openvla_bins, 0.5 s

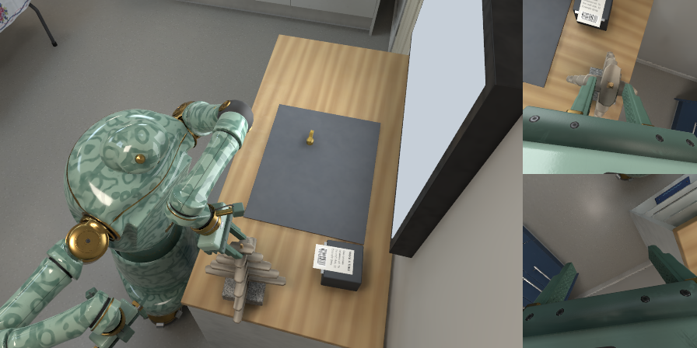R -347 413 1071, 1 55 84, 57 -69 45, 110. L -56 177 1027, 50 53 68, -16 83 -53, 41. Base. Camera 1239, -1 -55 -84

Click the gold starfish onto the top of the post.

128 128 128 128 128 128 255 128 68 147 130 135 149 94 128 128 128
